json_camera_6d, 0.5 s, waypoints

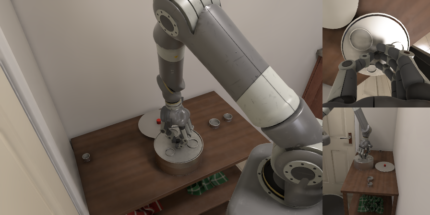R 67 130 1019, 12 79 60, 92 14 -36, 13, tips 0 -17 175, 30 8 175, 0 19 179, -30 9 175. Base. Camera 870, -4 -76 -64
{"arm": {"position": [0.067, 0.130, 1.019], "rotation": [0.367, -0.596, 0.714, 0.922, 0.136, -0.361], "gripper": 0.013, "thumb": [0.000, -0.017, 0.175], "index": [0.030, 0.008, 0.175], "middle": [0.000, 0.019, 0.179], "ring": [-0.030, 0.009, 0.175]}, "base": [0.000, 0.000, 0.000]}

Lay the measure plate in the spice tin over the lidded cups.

{"arm": {"position": [0.068, 0.152, 1.036], "rotation": [0.368, -0.617, 0.696, 0.920, 0.136, -0.366], "gripper": 0.000, "thumb": [0.000, -0.007, 0.171], "index": [0.030, 0.008, 0.175], "middle": [0.000, 0.002, 0.172], "ring": [-0.030, 0.009, 0.175]}, "base": [0.000, 0.000, 0.000]}
